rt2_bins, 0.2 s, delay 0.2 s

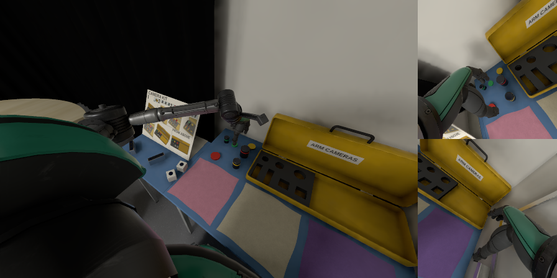R 370 -368 1021, 0 0 -100, 100 0 0, 96, tips 15 -12 123, 21 106 124, 4 106 125, -13 107 122, -28 104 102. L 506 197 995, -1 0 -100, -100 -1 1, 73, tips 15 -3 124, 23 -91 126, 6 -91 125, -10 -40 66, -22 -39 60. Base. Head 35 42. Camera 87 48 1396, 58 43 -69, 57 -82 -2

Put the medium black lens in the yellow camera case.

0 127 123 124 130 128 128 0 128 128 128 128 128 128 128 128 128 128 128 128 128 128 128 128 123 126 130 130 128 61 128 128 128 128 128 128 128 128 128 128 128 128 128 128 128 128 128 128 128 128
